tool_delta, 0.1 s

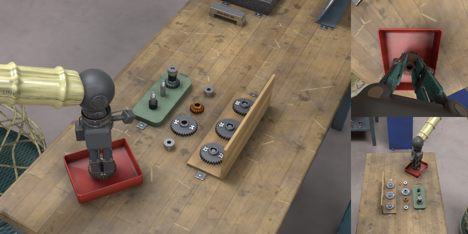R -152 994 811, 0 100 0, 12 0 -99, 23. Base. Camera 1042, 2 72 69, 100 -2 0

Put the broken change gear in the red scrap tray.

R500499512500500500477 B500500500
